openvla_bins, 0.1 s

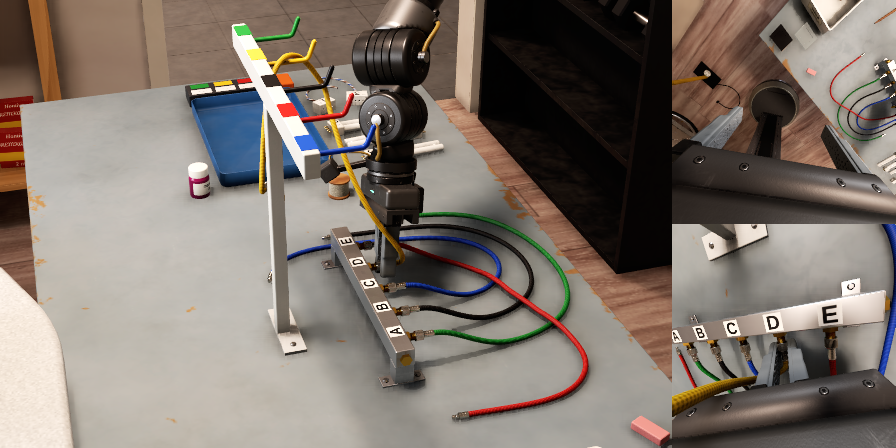R 68 58 1544, -4 97 24, -29 -25 92, 12. L 485 -95 1077, 1 85 52, -78 -32 54, 110. Camera 892, -1 -85 -52

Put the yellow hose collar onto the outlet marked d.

128 128 128 107 132 124 0 128 128 128 128 128 128 255
